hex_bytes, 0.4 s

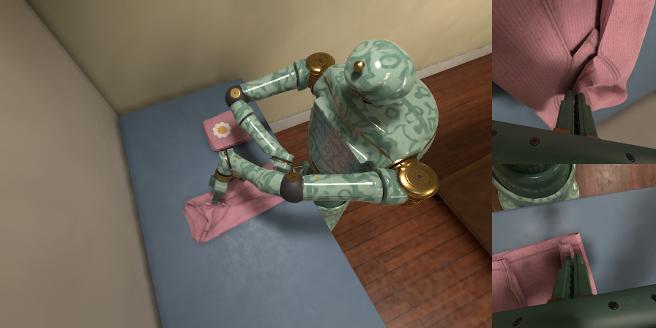R 158 928 357, 23 96 -16, 41 -24 -88, 3. L -152 935 310, -33 79 -51, 3 -53 -85, 3. Base. Camera 971, -2 89 46, 100 2 0

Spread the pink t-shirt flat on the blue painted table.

802947803800800800FFF800800800800800800F21800800800
